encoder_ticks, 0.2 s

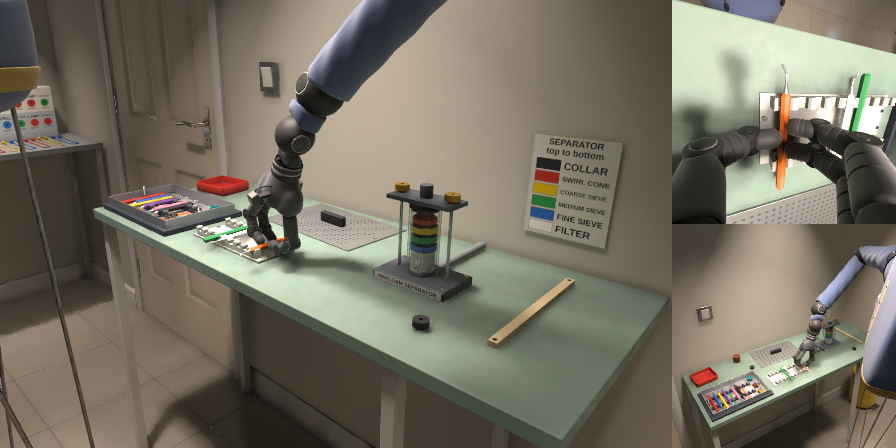R joints 76 72 -123 119 -28 -18 68, 525 -373 871, 21 29 -93, 56 75 36, 4, tips 0 -15 158, 15 12 160, -15 12 160. Torso joints 931. Base. Camera -481 -652 1267, 94 12 -32, 13 -99 0
2915,2868,650,3402,1726,1846,2822,4,0,-15,158,15,12,160,-15,12,160,931,0,0,2048

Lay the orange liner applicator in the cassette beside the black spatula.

2919,2872,653,3407,1719,1846,2825,0,0,-10,156,15,9,158,-15,8,158,931,0,0,2048
